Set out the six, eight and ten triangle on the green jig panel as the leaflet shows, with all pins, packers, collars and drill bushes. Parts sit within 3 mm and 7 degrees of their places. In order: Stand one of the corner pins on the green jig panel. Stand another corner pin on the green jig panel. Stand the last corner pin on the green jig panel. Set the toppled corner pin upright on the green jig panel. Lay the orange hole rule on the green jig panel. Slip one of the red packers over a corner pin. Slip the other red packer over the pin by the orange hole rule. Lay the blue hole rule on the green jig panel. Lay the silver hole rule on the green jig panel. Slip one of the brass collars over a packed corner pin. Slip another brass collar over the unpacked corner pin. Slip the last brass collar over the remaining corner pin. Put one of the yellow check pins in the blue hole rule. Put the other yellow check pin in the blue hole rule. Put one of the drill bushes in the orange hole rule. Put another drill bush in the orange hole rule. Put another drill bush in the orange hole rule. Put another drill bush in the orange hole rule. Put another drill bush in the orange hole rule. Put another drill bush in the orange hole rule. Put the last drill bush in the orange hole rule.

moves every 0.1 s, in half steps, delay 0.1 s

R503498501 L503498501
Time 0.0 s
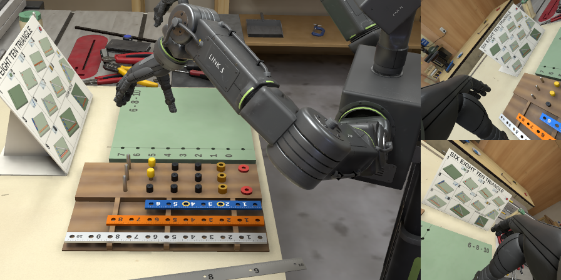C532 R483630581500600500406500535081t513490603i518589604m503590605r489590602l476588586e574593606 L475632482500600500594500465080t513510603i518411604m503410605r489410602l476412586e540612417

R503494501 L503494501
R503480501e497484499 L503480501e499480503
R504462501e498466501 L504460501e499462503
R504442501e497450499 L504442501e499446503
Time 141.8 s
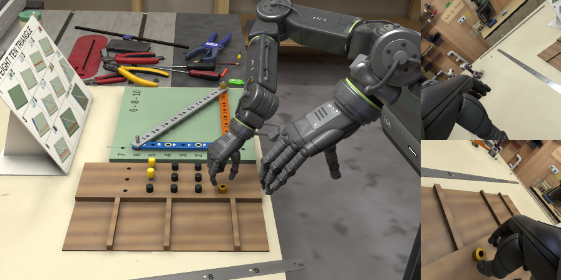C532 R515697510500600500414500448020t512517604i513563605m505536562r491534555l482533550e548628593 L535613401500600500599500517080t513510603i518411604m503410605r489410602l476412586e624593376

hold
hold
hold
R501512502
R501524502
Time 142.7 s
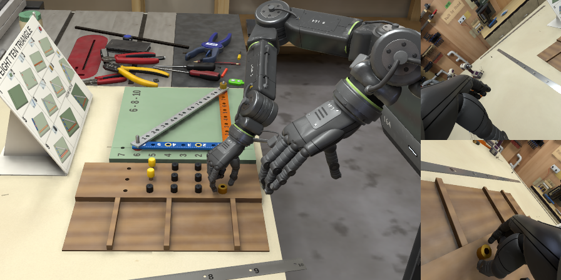C532 R515702510500600500414500448019t512517604i513562605m505536562r491534555l482533550e548631592 L535613401500600500599500517080t513510603i518411604m503410605r489410602l476412586e624593376

Rt500504500i500495500
R503500501t500503500i500495500
Rt500503500i500495500
Rt500504500i500495500
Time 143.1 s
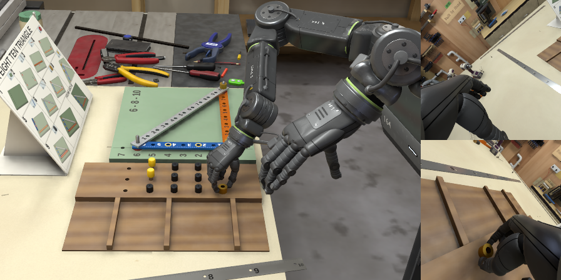C532 R515703510500600500414500448011t513522604i513556605m505536562r491534555l482533550e548632592 L535613401500600500599500517080t513510603i518411604m503410605r489410602l476412586e624593376

Ri500494500
R501496502t500501500i500497499
R501482502t501505499i501493498m500500499r500500499l501500499
R497464505t501510497i502490496m500500497r500500497l501500498
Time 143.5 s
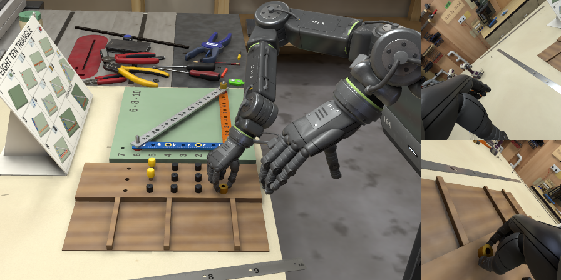C532 R515702510500600500414500448010t512522605i513553606m505536562r491534555l482533550e548632592 L535613401500600500599500517080t513510603i518411604m503410605r489410602l476412586e624593376

R487444513500504500500t501513496i502489496
R475434521500508500500t501513496i502488496m500500497l501500498
R455436536500514500500m500500497r500500498l501500498e514464518
R438446550500516500500r500500498e517466520
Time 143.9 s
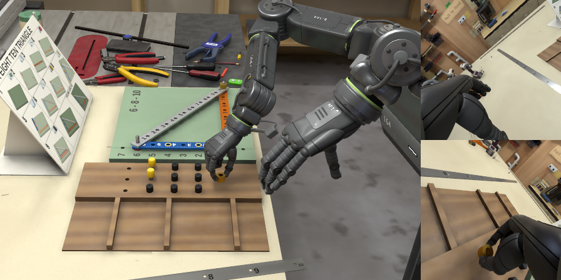C532 R513695512500600500414500450008t512524604i513552605m505537559r492534553l483533548e549628594 L535613401500600500599500517080t513510603i518411604m503410605r489410602l476412586e624593376

R420464564500518500500m500500497r500500498l500500498e517474520
R407476575500518500500
R398486580500518500500m500500498r500500498l500500498
R395494583501520502500m500500498r500500498
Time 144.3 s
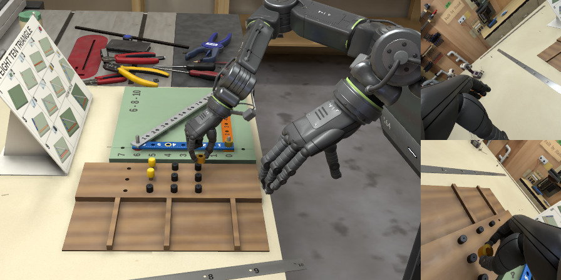C532 R499688522501600500409500459008t512524604i513552605m505537555r492534551l482533546e552623597 L535613401500600500599500517080t513510603i518411604m503410605r489410602l476412586e624593376

R395496583501520502500
R395498585501520502500
R395500585501520502500m500501499r500501499l500501499e486500483
R396500582501518502500
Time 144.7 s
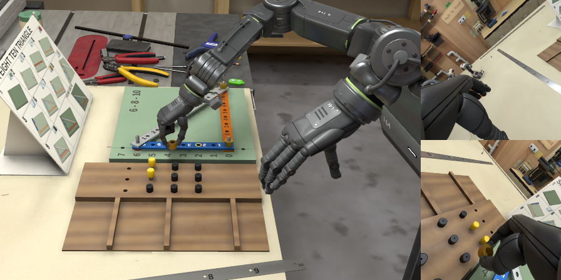C532 R483688534501600500405501468008t512524604i513552605m505537554r492534549l482533545e552624598 L535613401500600500599500517080t513510603i518411604m503410605r489410602l476412586e624593376

R400500579501516502500
R407500575501514502500
R425504560501510502500t502512497r500501499l500501499
R449508542
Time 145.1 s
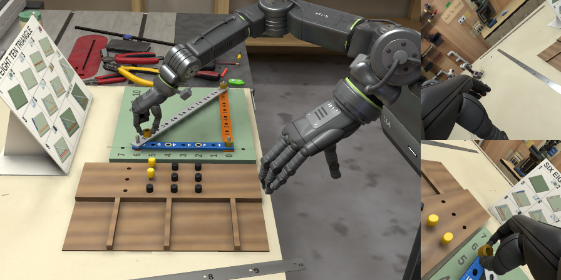C532 R464688549501600500402501478008t512524604i513552605m505538553r492534548l482534544e549624594 L535613401500600500599500517080t513510603i518411604m503410605r489410602l476412586e624593376

R473508521501504502500
hold
R499500503
hold
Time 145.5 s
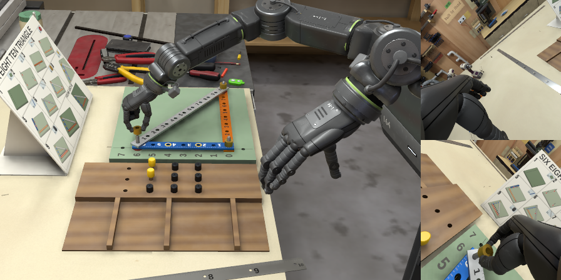C532 R459689553500600500402500481008t513524604i513552605m505538553r492535547l482535543e547626591 L535613401500600500599500517080t513510603i518411604m503410605r489410602l476412586e624593376

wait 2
R502500499
hold
R503504501
R503508501
R503512501
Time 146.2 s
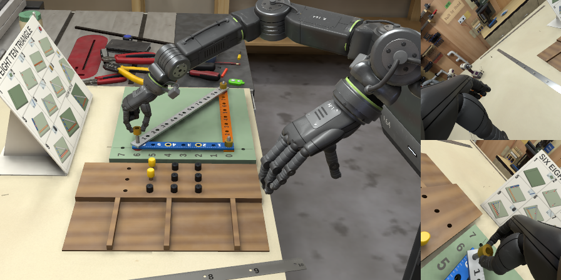C532 R459690553500600500402500481008t513524604i513552605m505538553r492535547l482535543e547626591 L535613401500600500599500517080t513510603i518411604m503410605r489410602l476412586e624593376

R502514499
R502514499
R502512499
R503512501
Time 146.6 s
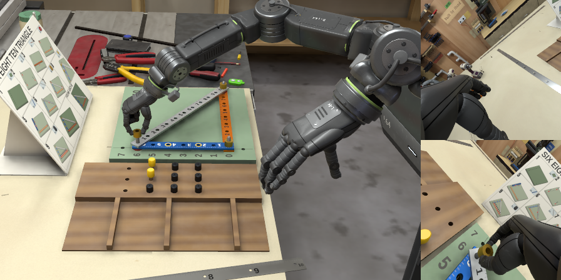C532 R459692553500600500402500481008t513524604i513552605m505538553r492535547l482535543e547628591 L535613401500600500599500517080t513510603i518411604m503410605r489410602l476412586e624593376

R503512501
R503514501
R503514501
R503514501
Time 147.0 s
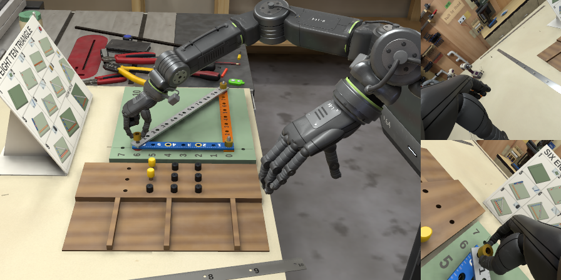C532 R459694553500600500402500481008t513524604i513552605m505538553r492535547l482535543e546629590 L535613401500600500599500517080t513510603i518411604m503410605r489410602l476412586e624593376

R502512499
hold
hold
hold
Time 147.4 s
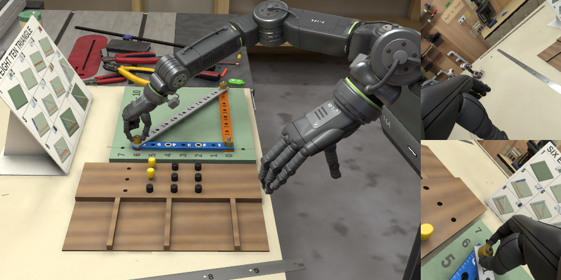C532 R459697553500600500402500481008t513524604i513552605m505538553r492535547l482535543e546630590 L535613401500600500599500517080t513510603i518411604m503410605r489410602l476412586e624593376

hold
Rt501506499i501494499
Rt500499500i500499500
Ri500501500
Rt500499500i500501500
Rt500498500i500502500
R503496501t500497500i500503500
R503482501t500494500i500507500m500499503r500499502l500500502
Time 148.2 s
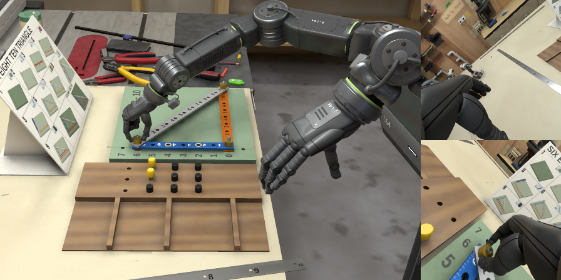C532 R459697553500600500402500481012t513521604i513555606m505538553r492535547l482535543e546630590 L535613401500600500599500517080t513510603i518411604m503410605r489410602l476412586e624593376

R504464499t500499500i499503500m500499506r500499505l500499503e501480502
R511454488t500499500i499503500m500499506l500499505e503474503
R520454470m500500505e500468500
R536468442m500500504r500500502e499478498
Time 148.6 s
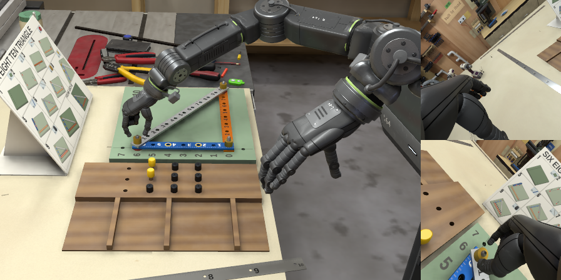C532 R460692552500600500402500481017t513519604i512559606m505536559r492534552l482533547e547627591 L535613401500600500599500517080t513510603i518411604m503410605r489410602l476412586e624593376

R549482417i500501500m500500502l500500501e495482491
R557500404m500500502r500500502l500500501e491488484
R554514407e487500479
R541528434r500500502l501499502e487506479
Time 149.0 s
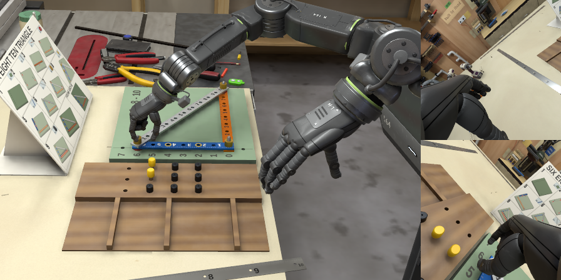C532 R467689539500600500402500481018t513518604i512561606m505536562r492534554l482533549e546624590 L535613401500600500599500517080t513510603i518411604m503410605r489410602l476412586e624593376

R525536460
R511528484
hold
hold
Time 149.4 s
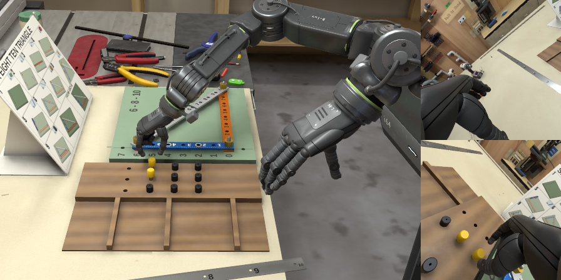C532 R471694532500600500402500481018t513518604i512561606m505536562r492534555l482532550e545625587 L535613401500600500599500517080t513510603i518411604m503410605r489410602l476412586e624593376

R504500501
hold
hold
R503512501
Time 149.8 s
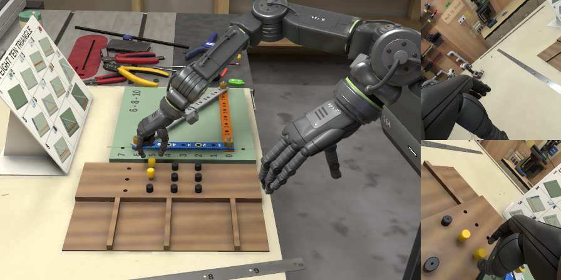C532 R471694532500600500402500481018t513518604i512561606m505536562r492534555l482532550e545625587 L535613401500600500599500517080t513510603i518411604m503410605r489410602l476412586e624593376

R501524502500498500500
R500532500
R500528500t500503500i500495500
R503518501t500505500i500493500
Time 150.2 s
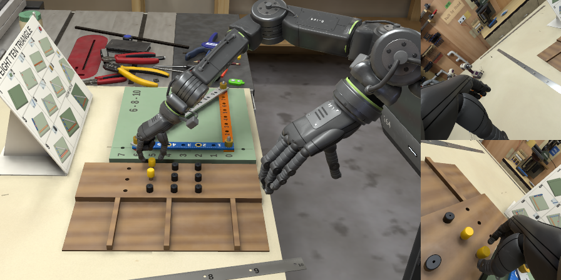C532 R471698532500600500402500480018t513518604i512561606m505536562r492534555l482532550e544627587 L535613401500600500599500517080t513510603i518411604m503410605r489410602l476412586e624593376

R503508501i500493500
Rt500504500i501493500
Rt500504500i501493500
Rt500504500i501493499
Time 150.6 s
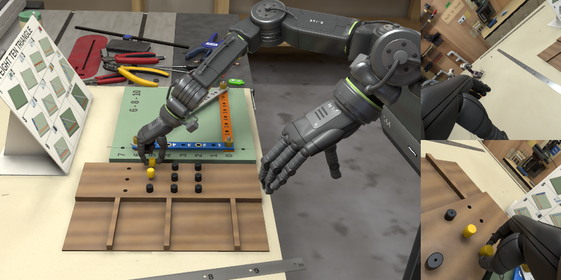C532 R471700532500600500402500480008t513524604i513553606m505536562r492534555l482532550e544628586 L535613401500600500599500517080t513510603i518411604m503410605r489410602l476412586e624593376

Rt500501500i500496499
Rt500505498i501492497m500500499r500500499l500500499
R503496501t501510497i502488496m500500497r500500497l500500498
R503486501t501512496i502487495
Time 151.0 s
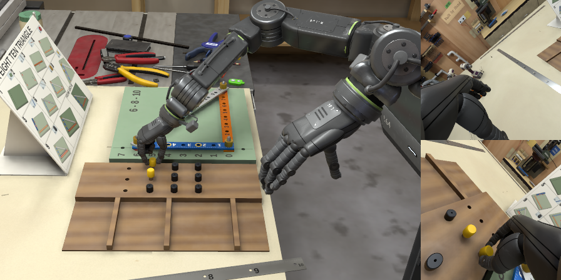C532 R471700532500600500402500480007t513524604i513551606m505536562r492534555l482533550e544628586 L535613401500600500599500517080t513510603i518411604m503410605r489410602l476412586e624593376

R503470503m500500497l501500498
R506454506t501512497i502487496m500500497r500500498l501500498
R509444516r500500498
R520446542m500500497r499500498l500500498
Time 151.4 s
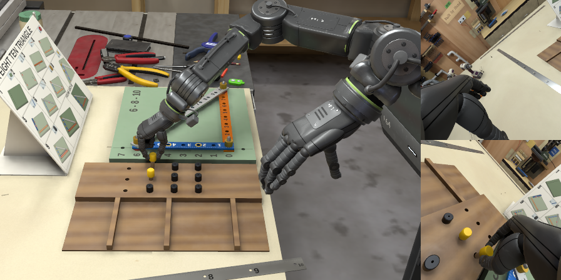C532 R471695532500600500402500480006t513524604i513550606m506537558r492534552l483533547e545627587 L535613401500600500599500517080t513510603i518411604m503410605r489410602l476412586e624593376

R529454568
R539472593t501513496m500500497r500500498l500500498e552486569
R541486600e559494571
R537500587e550496555
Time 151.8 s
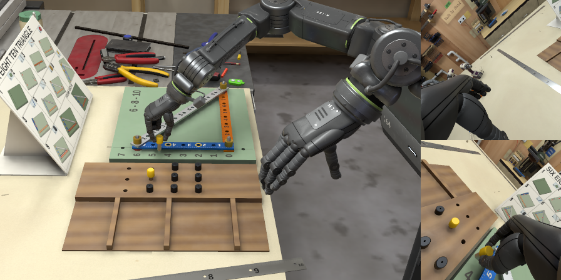C532 R475689543500600500402500480006t513524604i513550606m506537555r492534550l482533545e551624596 L535613401500600500599500517080t513510603i518411604m503410605r489410602l476412586e624593376

R527508563t501512496m500501498r500501498l500501499e535502537
R517508532e519504519
hold
R503502503
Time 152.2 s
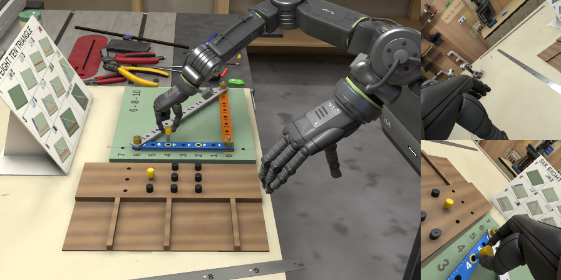C532 R479690553500600500402500480007t513525604i513550606m506538553r492535548l482533544e558624604 L535613401500600500599500517080t513510603i518411604m503410605r489410602l476412586e624593376

hold
Rt501512497r499501499l500501499
hold
hold
R502500499
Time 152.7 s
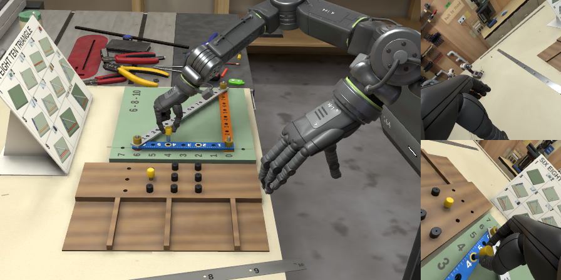C532 R479690553500600500402500480007t513524604i513550606m506538553r491536547l482535543e558624604 L535613401500600500599500517080t513510603i518411604m503410605r489410602l476412586e624593376

R502504499
R502508499
R502510499
R502512499
R502512499
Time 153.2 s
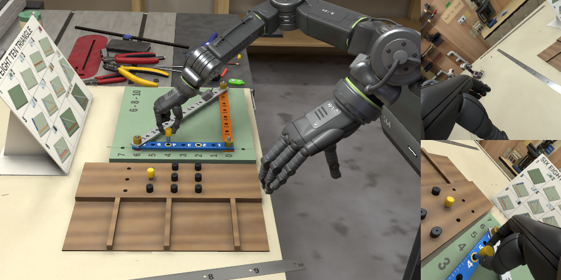C532 R479691553500600500402500480007t513524604i513550606m506538553r491536547l482535543e558624604 L535613401500600500599500517080t513510603i518411604m503410605r489410602l476412586e624593376

R503514501
R503514501
R503512501
R502512499
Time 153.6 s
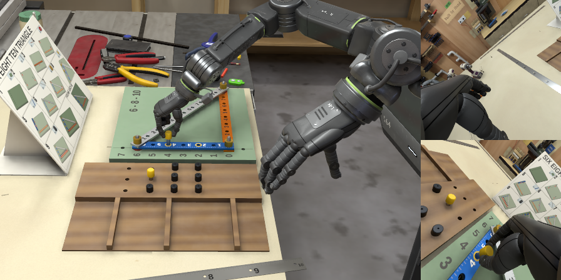C532 R479693553500600500402500480007t513524604i513550606m506538553r491536547l482535543e557625604 L535613401500600500599500517080t513510603i518411604m503410605r489410602l476412586e624593376

R502512499
R503514501
R503512501
R503512501
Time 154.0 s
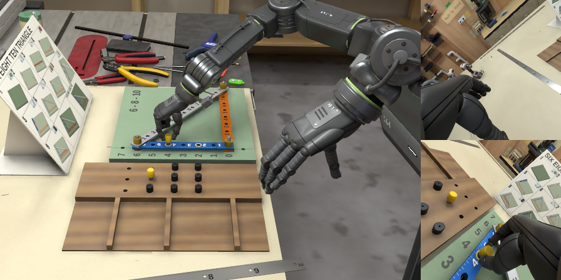C532 R479696553500600500402500480007t513524604i513550606m506538553r491536547l482535543e557626603 L535613401500600500599500517080t513510603i518411604m503410605r489410602l476412586e624593376

R502512499
R502510499
hold
R503502501
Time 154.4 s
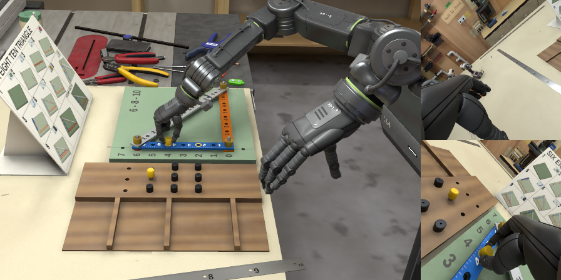C532 R479698553500600500402500480007t513524604i513550606m506538553r491536547l482535543e557627603 L535613401500600500599500517080t513510603i518411604m503410605r489410602l476412586e624593376

hold
hold
Rt501506499i501493498
Rt500499500i500499500
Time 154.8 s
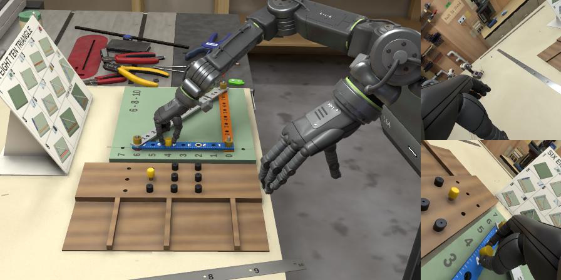C532 R479698553500600500402500480007t513525604i513550606m506538553r491536547l482535543e557627603 L535613401500600500599500517080t513510603i518411604m503410605r489410602l476412586e624593376

Ri500501500
Rt500499500i500502500
Rt500498500i500502500
R502496499t500501500i500499500
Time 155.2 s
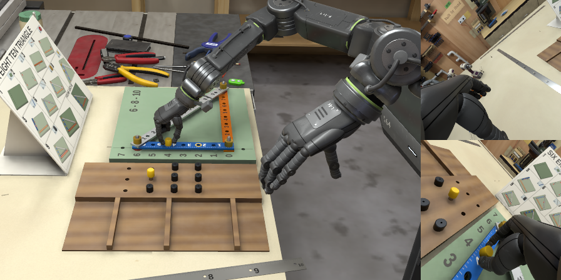C532 R479698553500600500402500480010t513523604i513552606m506538553r491536547l482535543e557627603 L535613401500600500599500517080t513510603i518411604m503410605r489410602l476412586e624593376

R502482499t500495500i499505500m500500501r500500501l500500501
R501464497t500494500i500509499m500499504r500500503l500500502
R497450484t500495500i500508499m500499503r500499503l500499502
R493444466t500499500m500499506r500499505l501498505
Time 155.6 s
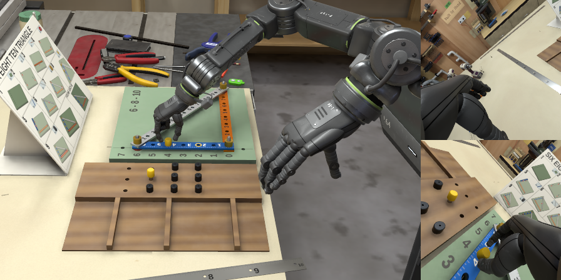C532 R479696553500600500402500480015t513519604i513556606m506537554r491535548l482535544e557627603 L535613401500600500599500517080t513510603i518411604m503410605r489410602l476412586e624593376

R485456434m500500505r500499504l501499504e464476459
R478472406m500500505r500500503l500500503
R473486387r500500502l500500501
R473496380r500500502l500500501
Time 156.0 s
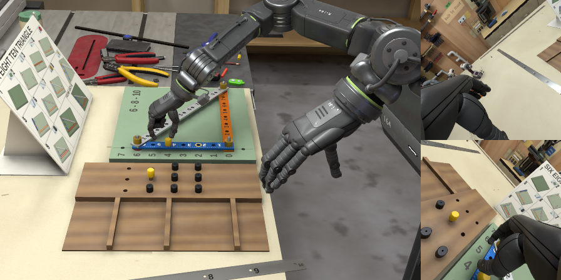C532 R476689542500600500402500480018t513518604i513561605m506536561r491534553l482533549e553623598 L535613401500600500599500517080t513510603i518411604m503410605r489410602l476412586e624593376

R475506386
R478518402501502502500m500500501l501500501
R486530431e467514437
R493534460
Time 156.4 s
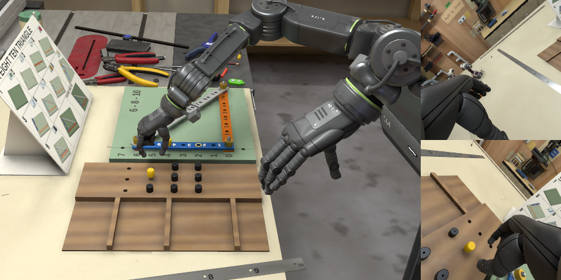C532 R472690524500600500402500480018t513518604i513561605m506536562r491534555l482533550e543624585 L535613401500600500599500517080t513510603i518411604m503410605r489410602l476412586e624593376

R499528484
hold
hold
hold
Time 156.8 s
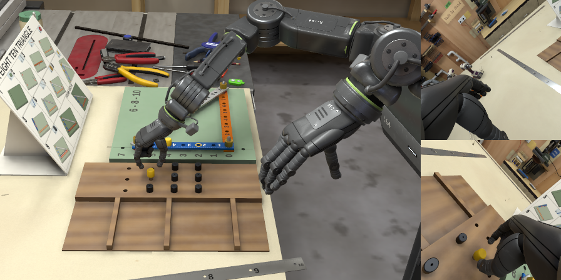C532 R471695520500600501402500481018t513518604i513561605m506536562r491534555l482533550e541626580 L535613401500600500599500517080t513510603i518411604m503410605r489410602l476412586e624593376

hold
R501510504
R503524503
R503530503
R503528501t500503500i500497500
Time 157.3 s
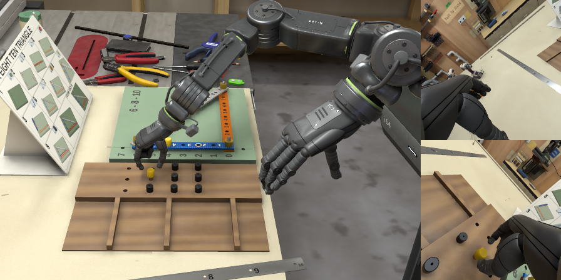C532 R471696520500600500402500481018t513518604i513561605m506536562r491534555l482533550e541627580 L535613401500600500599500517080t513510603i518411604m503410605r489410602l476412586e624593376

R503518501t500505500i500495500
Rt500505500i500495500
Rt500505500i500495500
Rt500504500i500495500
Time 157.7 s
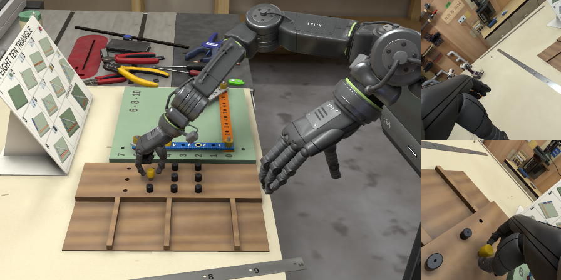C532 R471700520500600500402500481012t513522604i513557605m506536562r491534555l482533550e540629579 L535613401500600500599500517080t513510603i518411604m503410605r489410602l476412586e624593376

Rt500504500i500495500
Rt500504500i501494500
Rt500502499i500497499
R501496502t500506498i501493498m500500499r500500499l500500499
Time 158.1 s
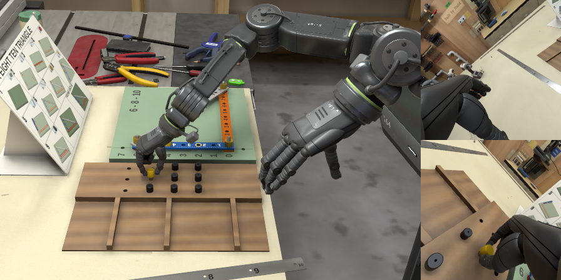C532 R471700520500600500402500481007t513525605i513553606m506536562r491534555l482533550e540629579 L535613401500600500599500517080t513510603i518411604m503410605r489410602l476412586e624593376

R503486501t501511497i502489496m500500497r500500497l500500498
R503470501t501512496i502488496
R506452506500498500500t501513496i502488496m500500497l501500498
R513442513m500500497r500500498l501500498e511470522
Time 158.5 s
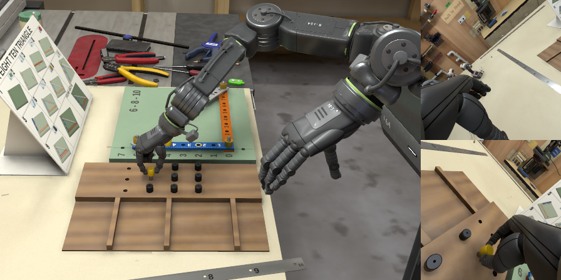C532 R471698520500600500402500481005t513526604i513552605m506537560r491534553l482533548e540628579 L534613401500600500599500517080t513510603i518411604m503410605r489410602l476412586e624593376

R526438529500496500500r500500498e521464539
R543446549500494500500m500500497r500500498l500500498e534468560
R562460572499494498500e553476584
R578476590499494498500m500500497r500500498l500500498e568488598
